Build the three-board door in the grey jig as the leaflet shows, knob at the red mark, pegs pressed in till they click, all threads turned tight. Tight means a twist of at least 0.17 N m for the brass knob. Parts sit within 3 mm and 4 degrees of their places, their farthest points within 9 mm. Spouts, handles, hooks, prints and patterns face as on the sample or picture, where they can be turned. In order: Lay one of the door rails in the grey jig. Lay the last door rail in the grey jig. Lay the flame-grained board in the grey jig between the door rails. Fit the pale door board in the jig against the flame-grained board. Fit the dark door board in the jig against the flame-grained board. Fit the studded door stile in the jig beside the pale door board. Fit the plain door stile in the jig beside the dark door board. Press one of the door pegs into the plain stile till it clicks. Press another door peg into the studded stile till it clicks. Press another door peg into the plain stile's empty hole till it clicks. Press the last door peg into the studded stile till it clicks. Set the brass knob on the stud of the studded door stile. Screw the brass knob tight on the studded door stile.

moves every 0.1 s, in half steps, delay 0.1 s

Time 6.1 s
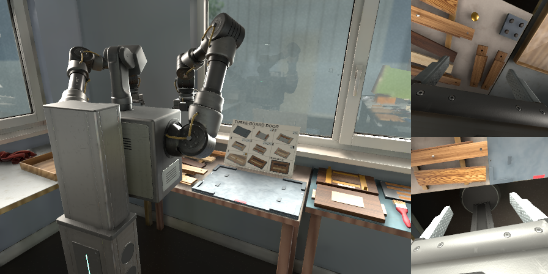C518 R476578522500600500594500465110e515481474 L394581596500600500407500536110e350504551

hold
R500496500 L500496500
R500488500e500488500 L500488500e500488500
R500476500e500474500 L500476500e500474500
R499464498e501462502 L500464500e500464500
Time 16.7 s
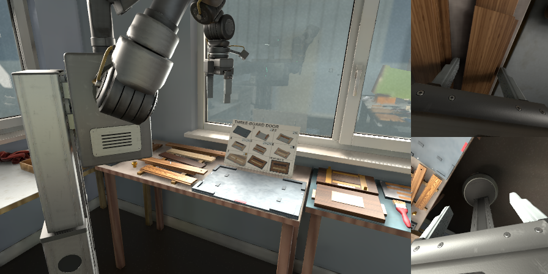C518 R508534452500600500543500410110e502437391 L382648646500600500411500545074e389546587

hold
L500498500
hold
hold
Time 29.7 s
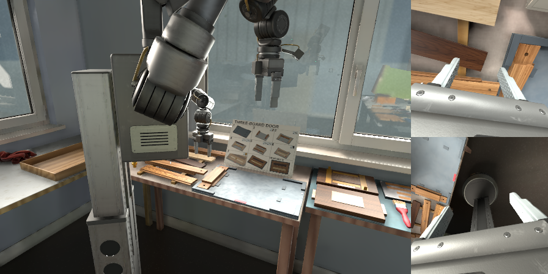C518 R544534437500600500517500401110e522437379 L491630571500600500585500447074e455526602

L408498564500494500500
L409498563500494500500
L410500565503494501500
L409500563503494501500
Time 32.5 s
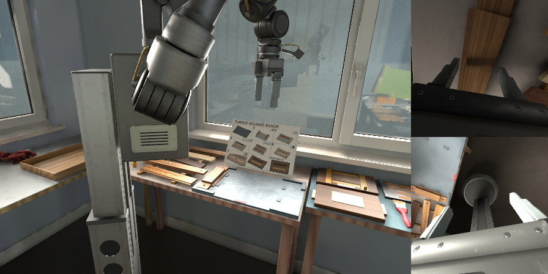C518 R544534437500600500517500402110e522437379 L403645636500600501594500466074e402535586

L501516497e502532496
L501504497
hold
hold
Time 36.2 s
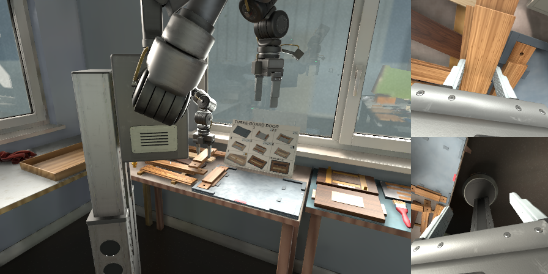C518 R544534437500600500517500402110e521437379 L498630562501600502592500460052e465527601

L593498433
L593498433502502499500
L591498434
L593498433e607502441
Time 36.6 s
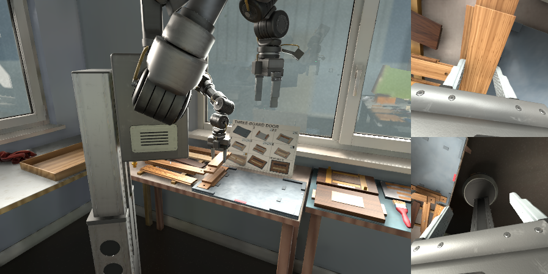C518 R544534437500600500517500402110e522437379 L518630548501600502591500459052e493530593

L592498436500502500500e598498437
L594498435e592496431
L592498436499502498500
L592498436501502497500
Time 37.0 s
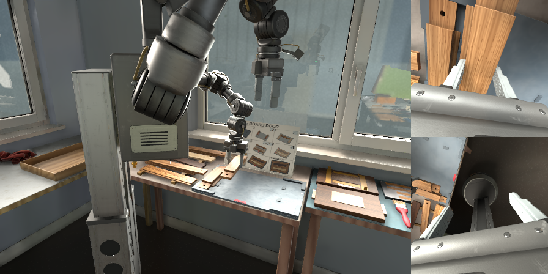C518 R544534437500600500517500402110e522437379 L538630533501600503591501458052e515531579

L591498434
L593498433
L594498435500502500500
L595498436
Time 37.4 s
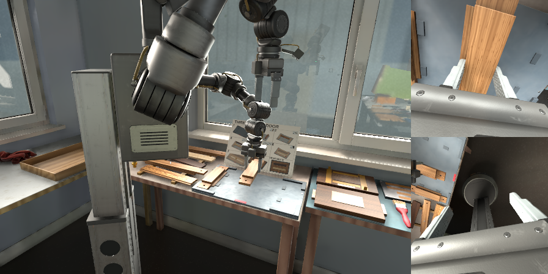C518 R544534437500600500517500402110e522437379 L558630519501600503590500457052e530532562

L593498437501502497500
L592502436501502497500
L591506437
L585516442502502499500
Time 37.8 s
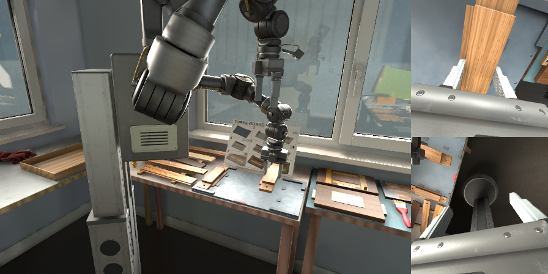C518 R544534437500600500517500402110e522437379 L578630505501600503590500456052e541533542

L573530451
L554540465
L531542482
L511534496
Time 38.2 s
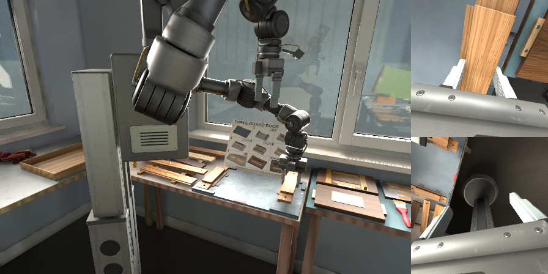C518 R544534437500600500517500401110e522437379 L593636494501600504589501455052e546539519

L504518502
hold
hold
hold
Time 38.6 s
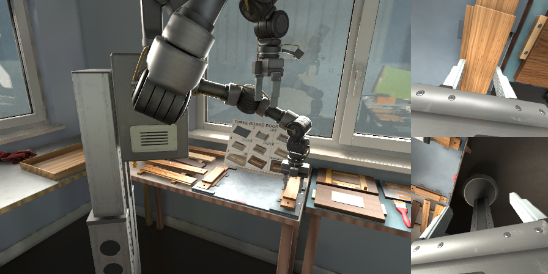C518 R544534437500600500517500402110e522437379 L595641493502600504589500455052e545542514

hold
L498498501
hold
L497500499
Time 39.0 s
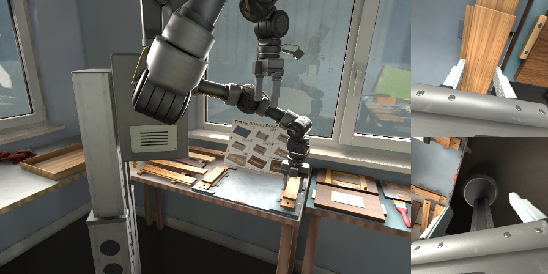C518 R544534437500600500517500402110e522437379 L595641493502600504589500455052e545542514

hold
hold
L500498500
L500500500
L501508502
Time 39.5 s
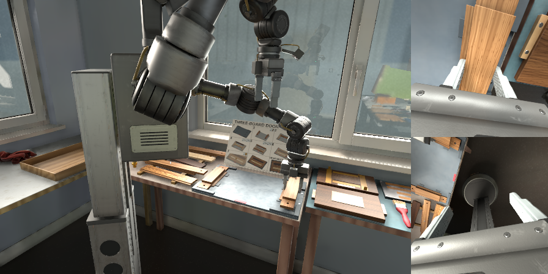C518 R544534437500600500517500401110e522437379 L595641493502600504589500455052e545542514

L502518499
L499514494
L497506490
L499500494497500502500
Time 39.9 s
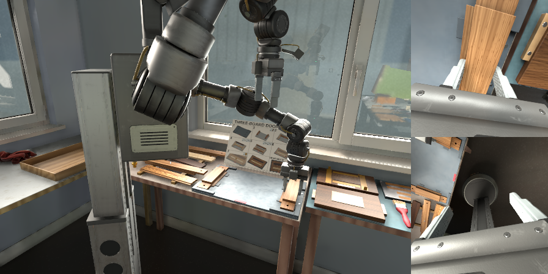C518 R544534437500600500517500402110e522437379 L595644493502600504589500455052e545545512

L500502496493500504500
L505502497
L508502498
L504504500
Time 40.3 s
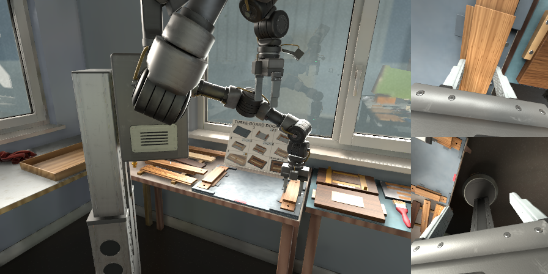C518 R544534437500600500517500402110e522437379 L595644492500600501589500455052e544546510

L500506500500500500500
L500506500
hold
hold
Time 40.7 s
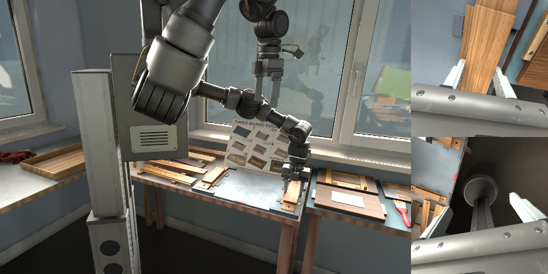C518 R544534437500600500517500402110e522437379 L596645492500600501589500455052e544547508

hold
L500500500500500500522
hold
hold
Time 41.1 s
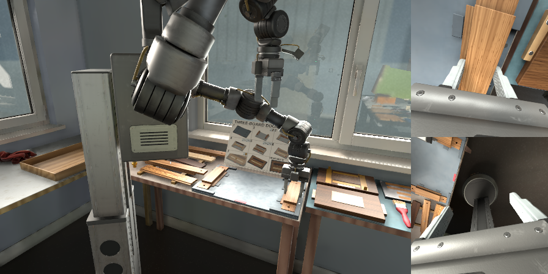C518 R544534437500600500517500402110e522437379 L596645492500600500589500455053e544547508

hold
hold
hold
L500488500
L500470500
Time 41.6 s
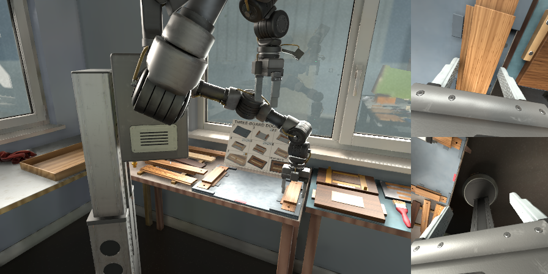C518 R544534437500600500517500401110e522437379 L596645492500600500589500455074e544547508

L500456500
L499452503
L498462501
L500482500
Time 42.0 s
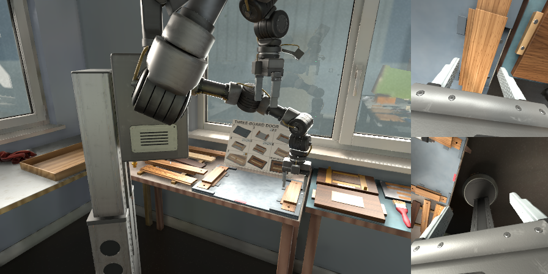C518 R544534437500600500517500402110e522437379 L596636492500600501589500455074e546541513

L499496498
hold
hold
B496500501
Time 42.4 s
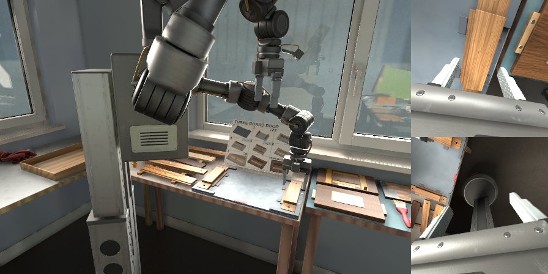C518 R544534437500600500517500402110e522437379 L596635492500600501589500455074e546539515

B485500503
B470500503
B456500499
B448501498
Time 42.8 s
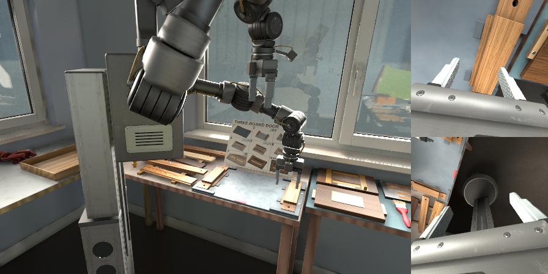C518 R537535439499600500520500402110e517437380 L587636495499600500591501458074e537539516

B444501500
B446501502
B453502503
B466502502
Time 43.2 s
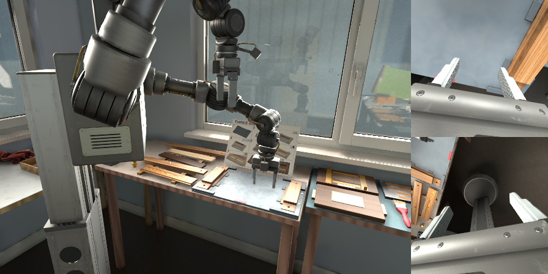C518 R511534435501600500522500403110e495437377 L560634492500600501592500460074e513539513

B480502501
hold
hold
hold
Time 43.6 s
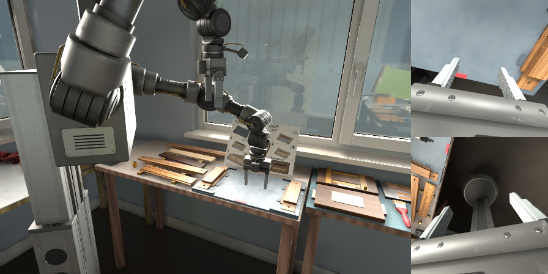C518 R504534433501600500522500402110e485437374 L554635491500600500591500459074e503539511

hold
hold
hold
hold
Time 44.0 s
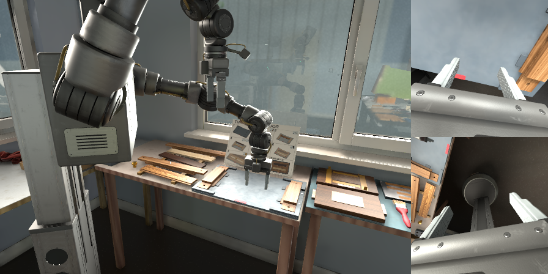C518 R505534434500600500522500403110e486437375 L554635491500600500592500460074e503539511

hold
hold
hold
L468482513500488500513 B500500500
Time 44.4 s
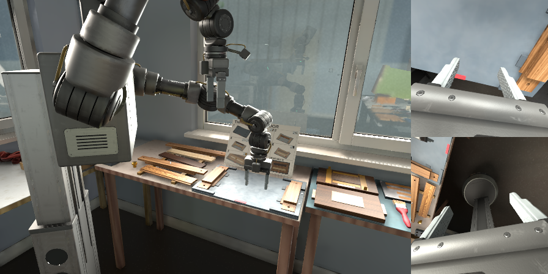C518 R505534434500600500522500403110e486437375 L554635491500600500592500460074e503539511

L439468526500476500500
L419470539500468500500
L406484545500464500500
L399492549500462500500e451502611
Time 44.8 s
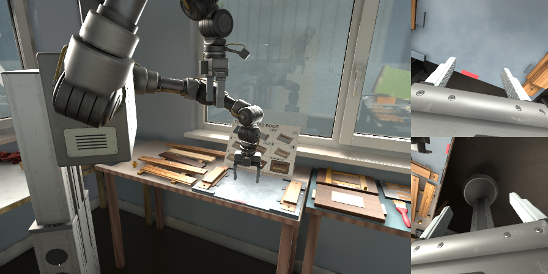C518 R505534434500600500522500403110e486437375 L541630497500600501597500477087e499537529

L400496546500460500500e452490597
L399500544498460501500e452490585
L399500544498460501500e445498582
L395500546499460503500e448488574
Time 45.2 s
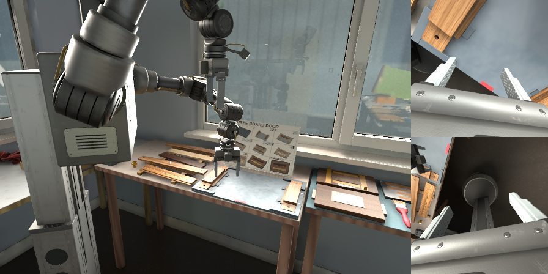C518 R505534434500600500522500403110e486437375 L520630507501600500600499506087e489536550

L398500547499460503500e446486567
L398500547500460500500e440496564
L400500546500462500500
L399500544501462502500
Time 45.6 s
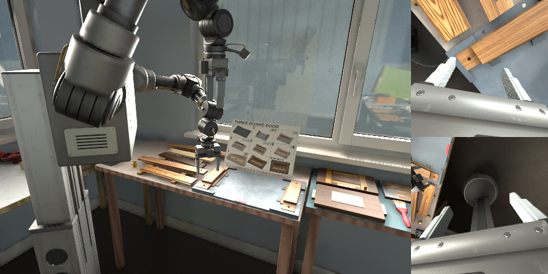C518 R505534434500600500522500403110e486437375 L498630518501600500594499535087e477534566

L399500544499462503500
L401500545498462501500
L401502545500460500500
L400502546500460500500
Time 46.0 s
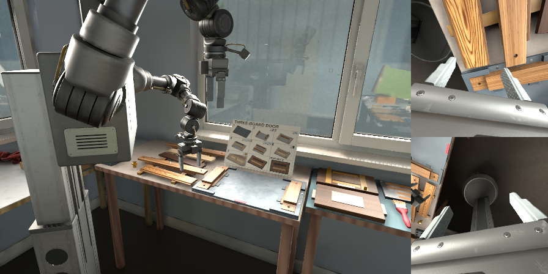C518 R505534434500600500522500403110e486437375 L477630528500600500579500561087e461536579

L403504544500462500500e404494546
L405514543501464502500e398502540
L414526540501466502500
L435540531500476500500
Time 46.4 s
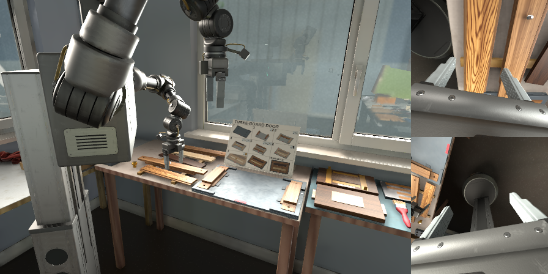C518 R505534434500600500522500403110e486437375 L458631536500600500562500579087e439536588

L456546520500484500500
L480530509
L495510503500498500500
hold
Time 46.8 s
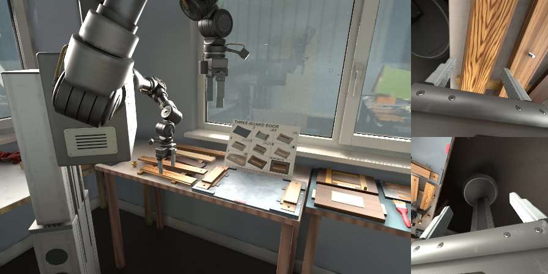C518 R505534434500600500522500403110e486437375 L448639541500600500551500586087e427539591

hold
hold
hold
L501518497
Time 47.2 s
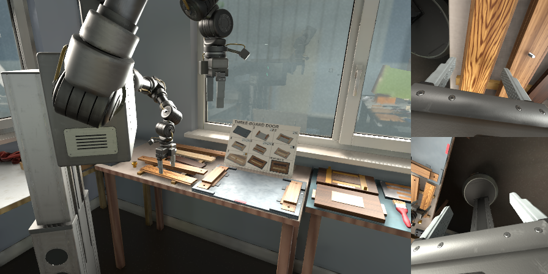C518 R505534434500600500522500403110e486437375 L448639541500600500550500586087e426539591

L502534496498500501500
L501534497
L500528500500500500500
L498516501
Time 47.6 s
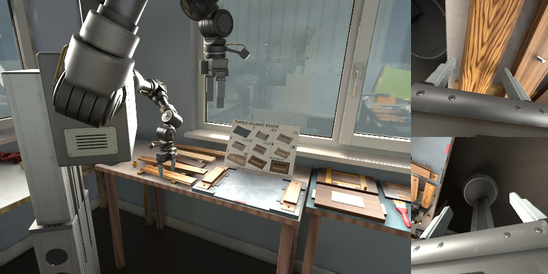C518 R505534434500600500522500403110e486437375 L448645541500600500550501586087e427542590

L500504500
hold
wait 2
L500500500500500500460
L500500500500500500460
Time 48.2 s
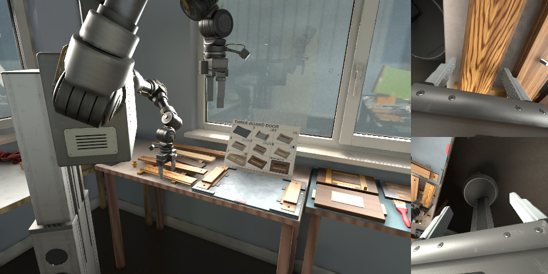C518 R505534434500600500522500403110e486437375 L448647541500600500550500586087e427543590

L500500500500500500460
L499500498500500500460
L499500498500500500460
L500500500500500500490
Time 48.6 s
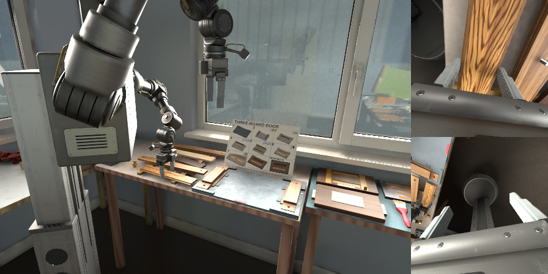C518 R505534434500600500522500403110e486437375 L448647541500600500550500586069e428543590

L500494500500500500490
L502470499500500500490
L510444497
L534432492
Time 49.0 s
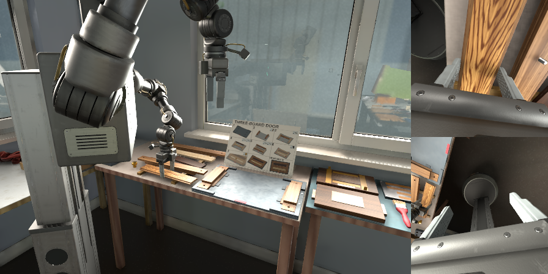C518 R505534434500600500522500403110e486437375 L448644541500600500550500586069e427542590

L562436483500498500500
L584454477e585478484
L599472476
L605486474500498500500
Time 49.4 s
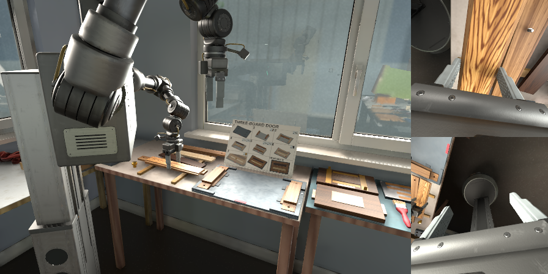C518 R505534434500600500522500403110e486437375 L460631538500600499550500587069e438536589

L604494473
L602498474
L602500474501498497500
L602500474e572496457
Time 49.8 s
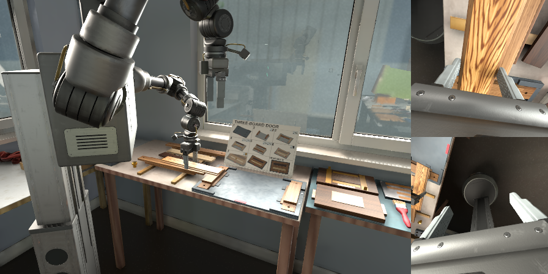C518 R505534434500600500522500403110e486437375 L482630532500600499549501587069e456536581

L604498473499498498500e570492453
L602498474
L603500475501498497500
L603500475501498497500
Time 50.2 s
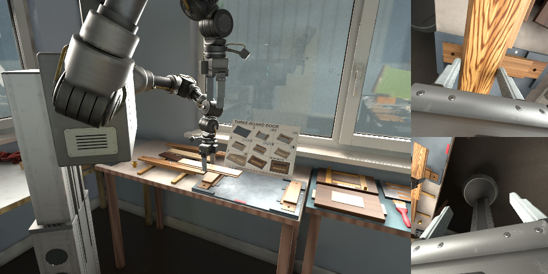C518 R505534434500600500522500403110e486437375 L504630526500600499547501588069e471535571

L604498473
L602498474
L601500475501498497500e558496428
L601508475e558500416
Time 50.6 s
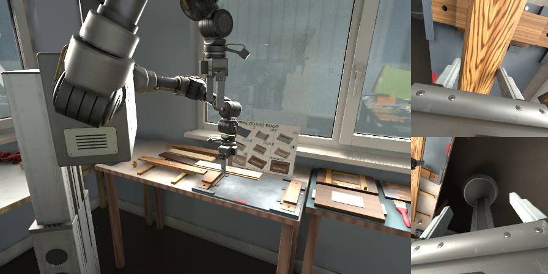C518 R505534434500600500522500403110e486437375 L527630520501600499547500588069e485536557

L597514477499498498500
L583526480
L567536485
L541540491
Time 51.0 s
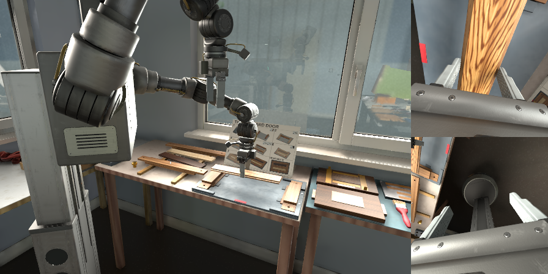C518 R505534434500600500522500403110e486437375 L547633515501600498545501589069e496538538

L517540497
L504526500
hold
hold
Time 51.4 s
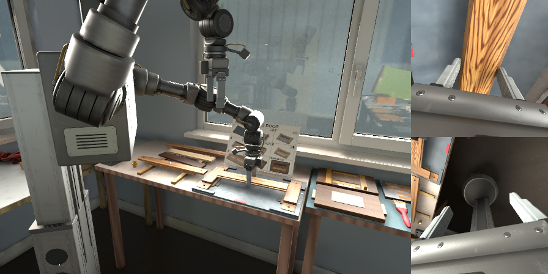C518 R505534434500600500522500403110e486437375 L553640513502600498545501589069e499543526

hold
L500508500502498499500
L498516501
L495514503
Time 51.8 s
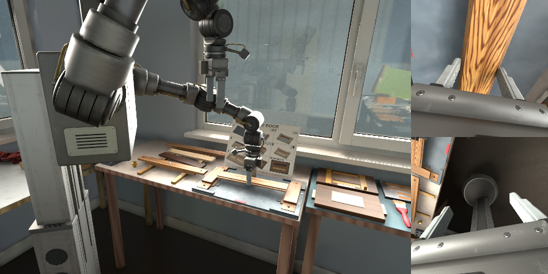C518 R505534434500600500522500403110e486437375 L553641513502600499545500589069e498544526

L494506506
L495510503501500502500
L497516499502500503500
L499518498502500503500
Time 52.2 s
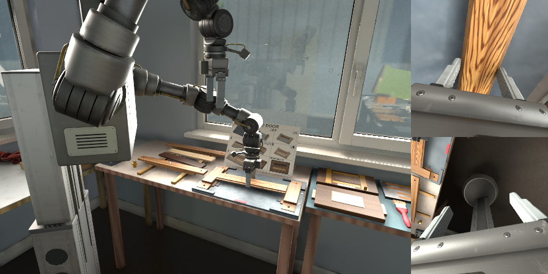C518 R505534434500600500522500403110e486437375 L552644514502600499545500589069e498545526

L502512499
hold
hold
hold
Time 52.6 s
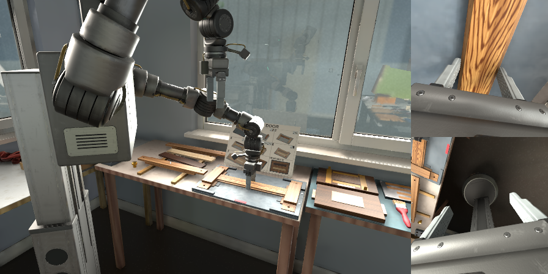C518 R505534434500600500522500403110e486437375 L553646514500600500545499589069e499548521

hold
hold
hold
L500500500500500500510
hold
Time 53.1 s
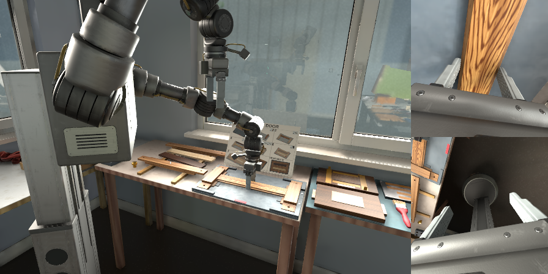C518 R505534434500600500522500403110e486437375 L553646514500600500545500589069e499548521

hold
hold
hold
hold
L497480502
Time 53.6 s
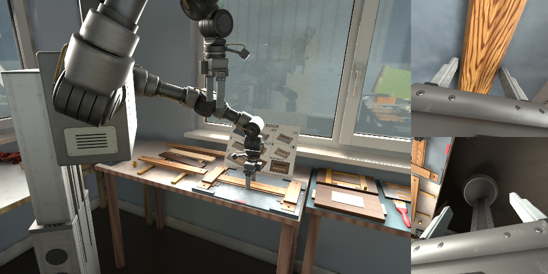C518 R505534434500600500522500403110e486437375 L553646514500600500545500589079e499548521

L494446506
L480426525
L458432552e473444605
L439452574
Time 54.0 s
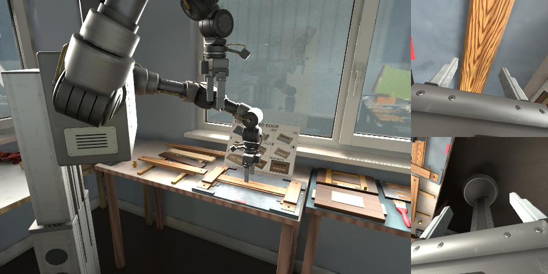C518 R505534434500600500522500403110e486437375 L550635517501600501545499589079e498541531

L429470585499502503500
L427486586
L429496585
L427500586
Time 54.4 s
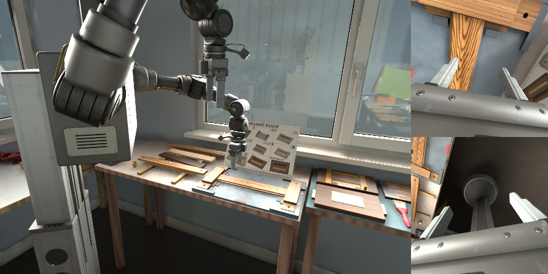C518 R505534434500600500522500403110e486437375 L537630533500600500546499589079e487534554

L425500587500502500500e431488576
L425500587e423486571
L427500586e427488562
L427500586
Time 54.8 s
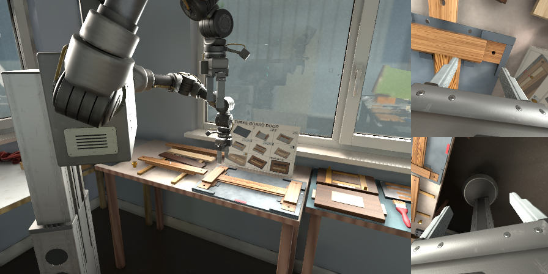C518 R505534434500600500522500403110e486437375 L519630554500600500546500589079e471532572

L427500586500502500500
L427498586
L427500586
L425500587
